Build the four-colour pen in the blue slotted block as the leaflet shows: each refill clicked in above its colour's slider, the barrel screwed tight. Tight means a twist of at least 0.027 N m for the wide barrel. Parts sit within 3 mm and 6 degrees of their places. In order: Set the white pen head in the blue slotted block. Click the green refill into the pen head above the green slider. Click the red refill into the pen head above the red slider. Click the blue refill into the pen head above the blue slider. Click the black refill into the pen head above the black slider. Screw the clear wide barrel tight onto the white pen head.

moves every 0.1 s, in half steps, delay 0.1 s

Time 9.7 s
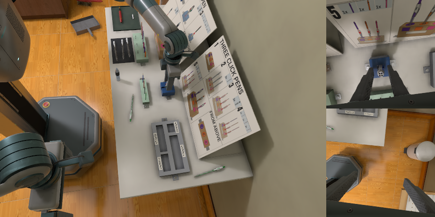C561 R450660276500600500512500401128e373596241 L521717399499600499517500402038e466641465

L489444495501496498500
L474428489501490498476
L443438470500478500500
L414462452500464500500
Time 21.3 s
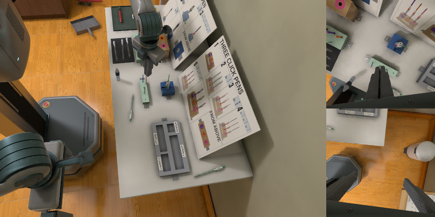C561 R450660276500600500512500401128e373596241 L499699401500600500575500434002e465630479

L577456516498456499500
L571466515499454497500
L563476515499456497500
L549488511501462498500
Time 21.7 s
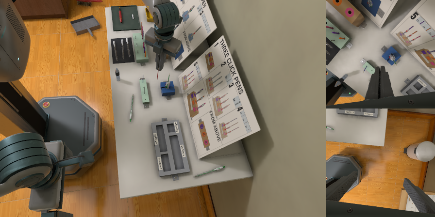C561 R451660276500600500512500401128e373596241 L512692404499600499589501454002e465627476

L537496508501470498500
L520498505501482498500
hold
L501498503
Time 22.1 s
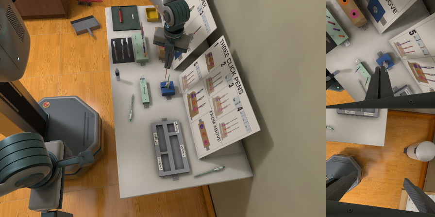C561 R451660276500600500512500401128e373596241 L519691405499600499596501472002e466626472

hold
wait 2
L501498494498500499500
L507500488
L509502485
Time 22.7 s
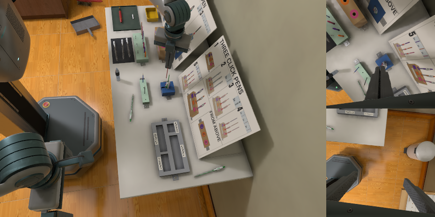C561 R450660276500600500512500401128e373596241 L520691405500600499596500473002e466626472

L507506488
L503508495
L500512500
L499518502
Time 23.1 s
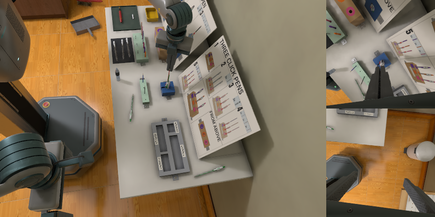C561 R451660276500600500512500401128e373596241 L521692403500600499596500473002e466627469

L497524501
L497530501
L497530501
L496524502
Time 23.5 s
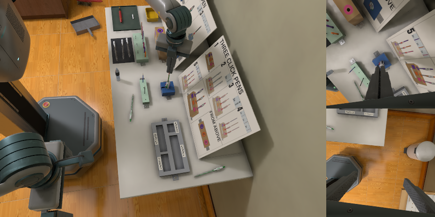C561 R450660276500600500512500401128e373596241 L521696403500600499596500473002e466629469

L496516502
hold
hold
L499512502
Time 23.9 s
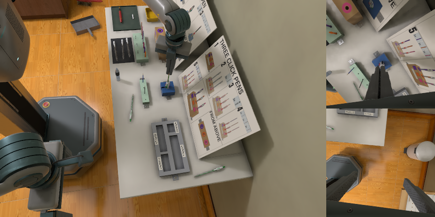C561 R450660276500600500512500401128e373596241 L521698403500600498596499473002e466630469

hold
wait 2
L498506503
L498500503
L498494503
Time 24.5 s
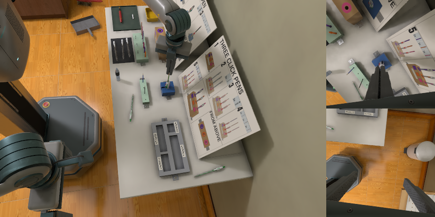C561 R450660276500600500512500401128e373596241 L521698402500600498596499473002e466630469

L496490502
L496488502
hold
hold
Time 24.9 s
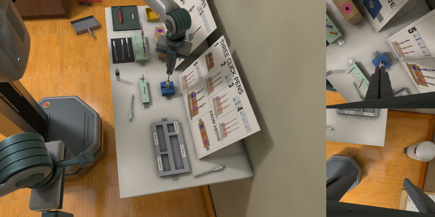C561 R451660276500600500512500401128e373596241 L521697403500600499596500473002e466630469

hold
hold
L499504502
L497508501
L497508501
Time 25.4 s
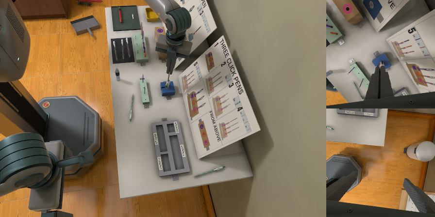C561 R450660276500600500512500401128e373596241 L521697403500600499596500473002e466629469

L497504501500500500512
hold
hold
hold
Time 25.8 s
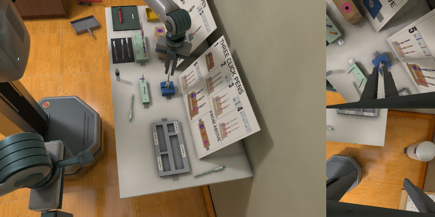C561 R450660276500600500512500401128e373596241 L521698402500600499596500473014e466630469

L498496503
L498486503
L495474504500502500500
L481462505501510498500
L463458510503518499500
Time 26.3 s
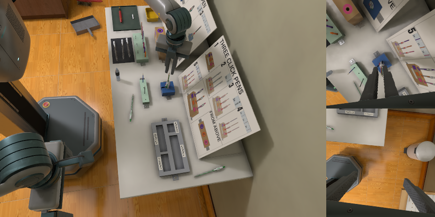C561 R451660276500600500512500401128e373596241 L521696403500600499596500473014e466629469

L441468516503530499500
L426488518500538500500
L416516519499544502500
L416538519499546502500e492520556
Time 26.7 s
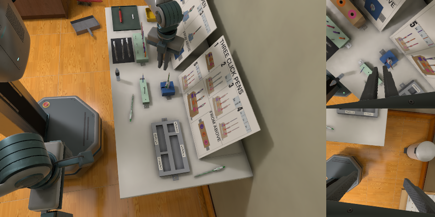C561 R450660276500600500512500401128e373596241 L512692405501600500590499456014e465626475

L416554519501546503500e491524549
L421560518501542503500
L435550514499534502500
L453536511499524502500
